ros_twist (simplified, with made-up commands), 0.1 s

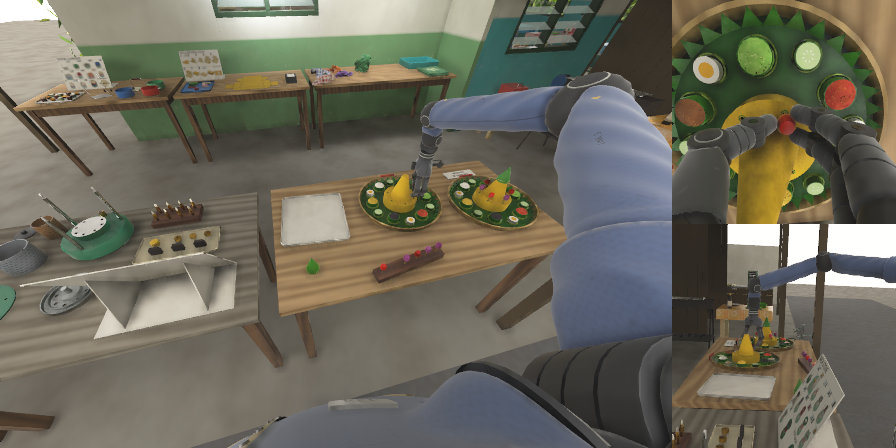R 888 -588 873, -1 0 -100, -96 26 1, 14, tips 0 -20 176, 15 17 177, -15 17 178. Base. Camera 132 -22 1548, 68 -16 -72, -23 -97 0

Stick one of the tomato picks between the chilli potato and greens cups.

twist: {linear: {x: 0.000, y: 0.000, z: 0.000}, angular: {x: 0.00, y: 0.00, z: 0.00}}
gripper: {position: 0.022}
thumb: {thumb_x: 0.000, thumb_y: -0.023, thumb_z: 0.000}
index: {index_x: 0.000, index_y: 0.026, index_z: 0.000}
middle: {middle_x: 0.000, middle_y: 0.021, middle_z: 0.000}
cmd_vel: {linear: {x: 0.000, y: 0.000}, angular: {z: 0.00}}
